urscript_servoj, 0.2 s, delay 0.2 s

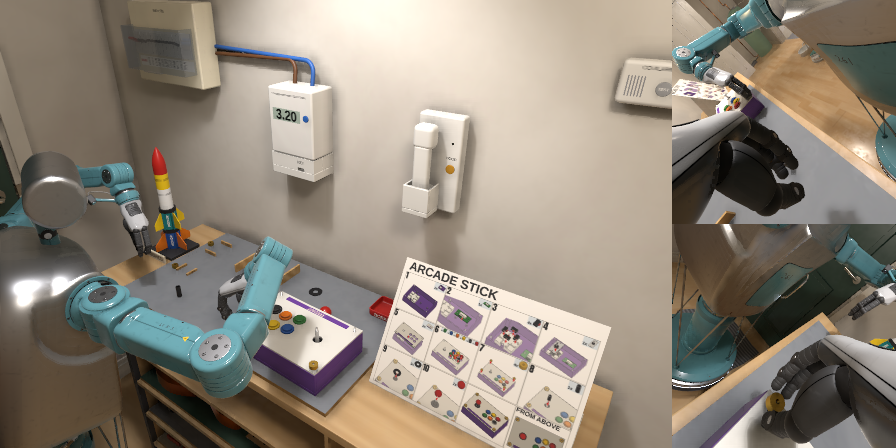R joints 109 89 -80 117 131 -89 -71, 369 -335 97, 0 1 -100, -22 97 1, 25, tips 15 27 124, 24 66 125, 6 67 126. L joints 115 46 -76 123 119 -68 -21, 387 76 143, 0 0 -100, 18 98 0, 15, tips 15 -32 124, 24 -62 125, 6 -61 125. Torso joints 152. Base. Camera -238 -1089 842, 71 53 -46, 59 -80 -1
servoj([1.8969, 1.5481, -1.3911, 2.0447, 2.2950, -1.5599, -1.2305]) # right
rq_move(190) # right
set_thumb([0.015, 0.027, 0.124]) # right
set_index([0.024, 0.066, 0.125]) # right
set_middle([0.006, 0.067, 0.126]) # right
servoj([2.0031, 0.7963, -1.3315, 2.1545, 2.0731, -1.1903, -0.3649]) # left
rq_move(216) # left
set_thumb([0.015, -0.032, 0.124]) # left
set_index([0.024, -0.062, 0.125]) # left
set_middle([0.006, -0.061, 0.125]) # left
set_torso([0.152])
set_base([0.000, 0.000, 0.0000])

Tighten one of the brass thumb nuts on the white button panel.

servoj([1.9637, 1.2651, -1.4811, 1.9351, 2.3077, -1.9508, -1.8036]) # right
rq_move(202) # right
set_thumb([0.016, 0.031, 0.124]) # right
set_index([0.024, 0.064, 0.126]) # right
set_middle([0.006, 0.063, 0.126]) # right
servoj([2.0053, 0.7960, -1.3296, 2.1543, 2.0755, -1.1914, -0.3638]) # left
set_index([0.024, -0.061, 0.126]) # left
set_torso([0.151])
